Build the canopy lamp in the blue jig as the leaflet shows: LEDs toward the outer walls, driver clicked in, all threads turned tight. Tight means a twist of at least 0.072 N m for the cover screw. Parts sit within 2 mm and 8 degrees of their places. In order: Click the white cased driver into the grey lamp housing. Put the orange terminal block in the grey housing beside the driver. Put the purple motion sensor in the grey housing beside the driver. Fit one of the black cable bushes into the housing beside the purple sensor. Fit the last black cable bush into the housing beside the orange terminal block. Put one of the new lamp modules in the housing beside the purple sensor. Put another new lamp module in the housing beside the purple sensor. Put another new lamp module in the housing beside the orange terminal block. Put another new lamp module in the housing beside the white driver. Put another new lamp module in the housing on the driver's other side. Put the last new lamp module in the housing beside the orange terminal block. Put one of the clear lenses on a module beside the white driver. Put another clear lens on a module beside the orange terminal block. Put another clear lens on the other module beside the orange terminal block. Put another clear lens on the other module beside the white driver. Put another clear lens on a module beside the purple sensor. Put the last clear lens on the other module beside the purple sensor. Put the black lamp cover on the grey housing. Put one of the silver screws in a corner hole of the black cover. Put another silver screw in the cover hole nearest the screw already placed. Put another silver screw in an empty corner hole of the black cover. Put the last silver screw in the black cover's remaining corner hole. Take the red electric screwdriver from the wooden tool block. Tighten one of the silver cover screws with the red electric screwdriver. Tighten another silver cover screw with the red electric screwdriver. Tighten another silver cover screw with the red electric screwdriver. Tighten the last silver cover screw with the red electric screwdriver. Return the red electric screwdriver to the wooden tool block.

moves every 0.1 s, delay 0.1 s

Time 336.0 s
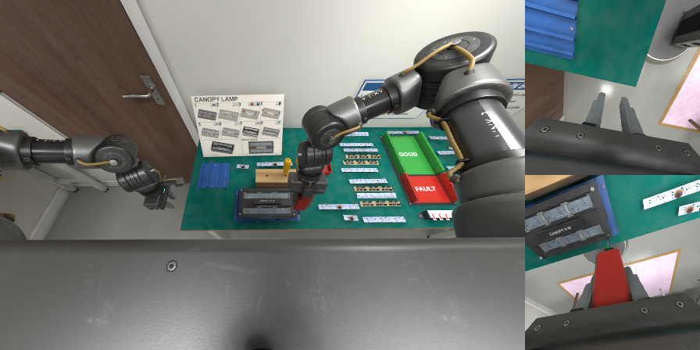C561 R533647304499595469600499494042e585549335 L411663312500600500500500400027e360562300

hold
hold
hold
R501507500
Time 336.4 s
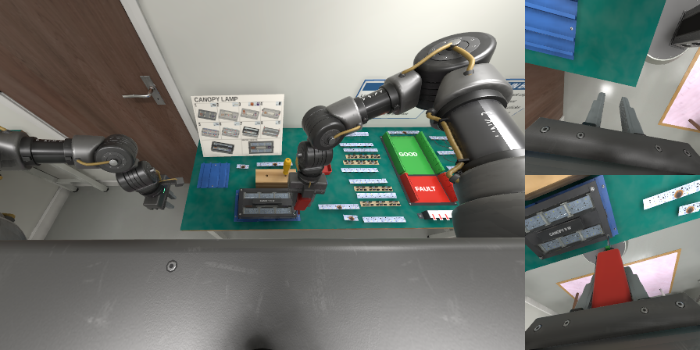C561 R533647304499595469600499494042e585549335 L411663312500600500500500400027e360561300

hold
hold
R500507501
hold
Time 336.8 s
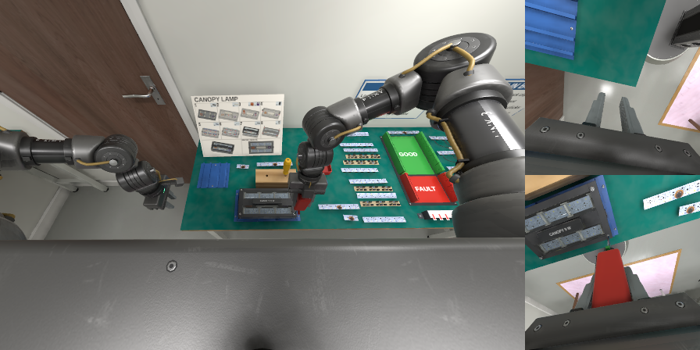C561 R533647304499595469600499494042e585549335 L411663312500600500501500400027e360561300

R500507501
hold
R501507500
hold
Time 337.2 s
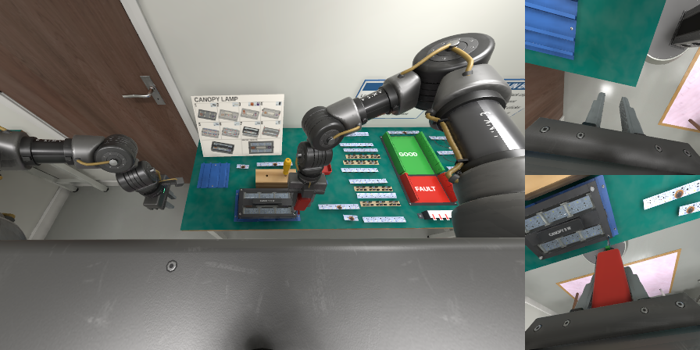C561 R533647304499595469600499494042e585550335 L411663312500600500501500400027e360561300

hold
R501507501
hold
R500506501
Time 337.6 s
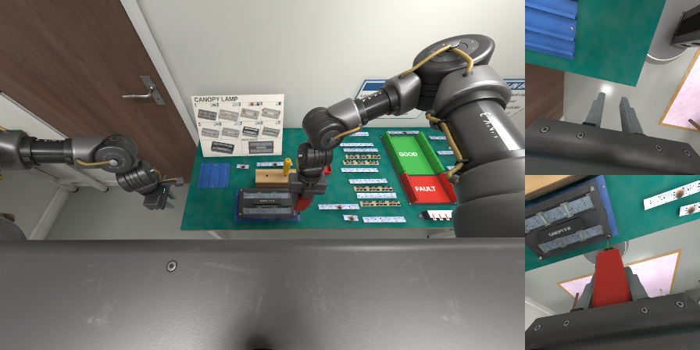C561 R533648304499595469600500494042e586550335 L411663312500600500501500400027e360561300

hold
hold
hold
hold
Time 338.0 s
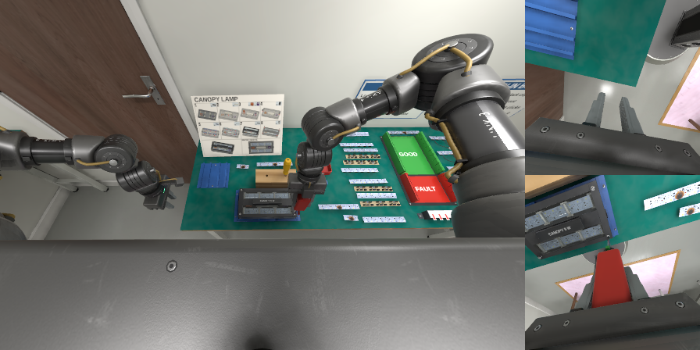C561 R533648304499595469600499495042e585550335 L411663312500600500500500400027e360561300

hold
R500507500
hold
hold
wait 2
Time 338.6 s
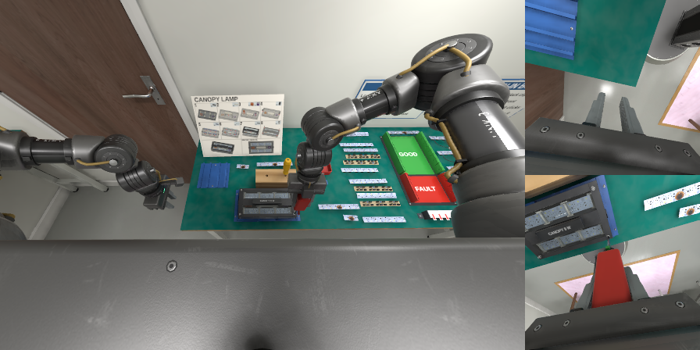C561 R533648304499595469600499495042e585550335 L411663312500600500501500400027e360561300

R501504501500499501500e499501501
R501502501500497501500e498498501
R501501500501495501500
R501499500501495501500
R500497500
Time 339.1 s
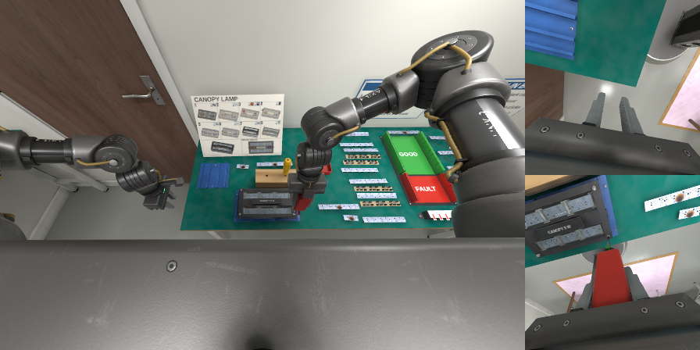C561 R533648304500595469600500499042e584549335 L411663312500600500500500400027e360561300

R500493500
R500489500
R498487500
R483484500500504500500
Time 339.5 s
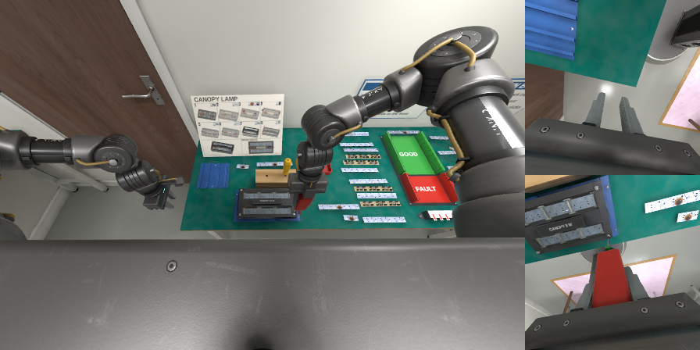C561 R533646304500595469600500502042e584547334 L411662312500600500500500400027e360561300

R467483499500510500500
R452488499500515500500
R444494499500517500500e460503505 Le500501500
R439498499499518500500e456505504
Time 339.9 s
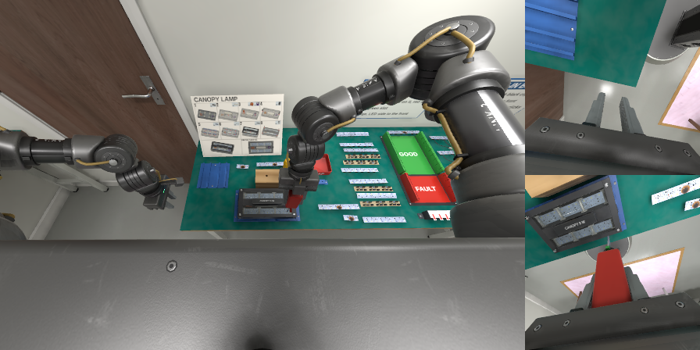C561 R521640304497595470599500490042e577544336 L411662312500600500501500400027e360561300

R439499499500519500500
R440499500500519500500
R440499500501519501500
R441499500500519501500
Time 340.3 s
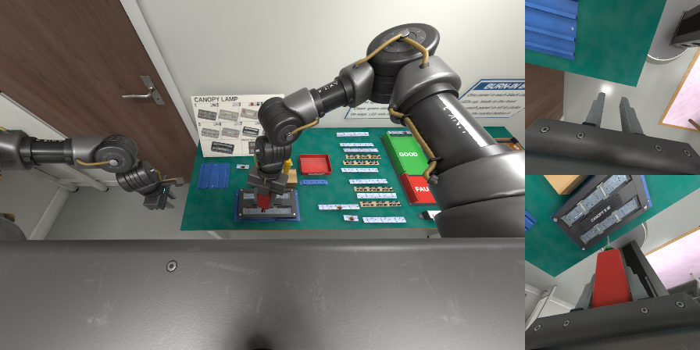C561 R497640304490595471593499464042e559547336 L411663312500600500501500400027e360562300

R445500500500518501500
R460504500500513500500
R478509500501507500500
R493507500
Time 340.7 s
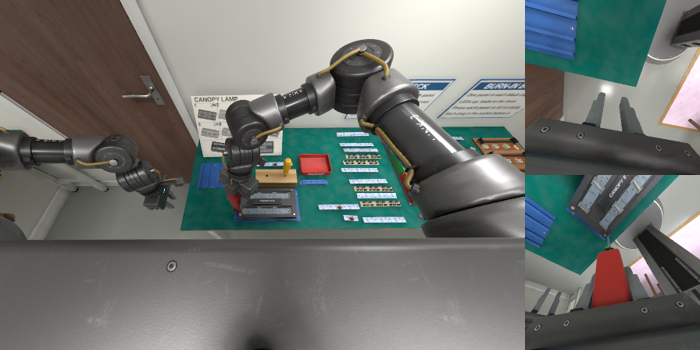C561 R475640304483595474582499443042e544552334 L411663312500600500501500400027e360562300

R500503500
hold
hold
hold
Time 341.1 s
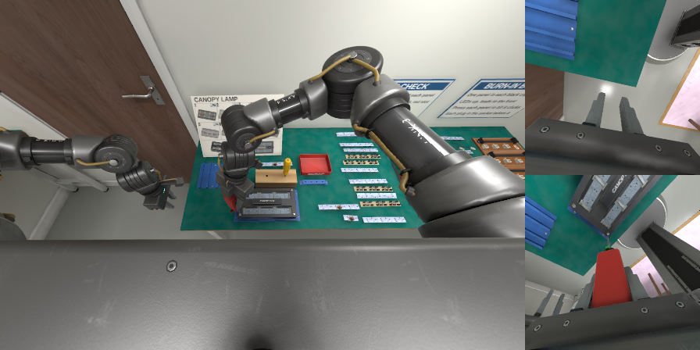C561 R473643304482595475581500441042e541554334 L411663312500600500501500400027e360562300

R501504500
R502508500
R502509500e500505500
R501507501e498502500
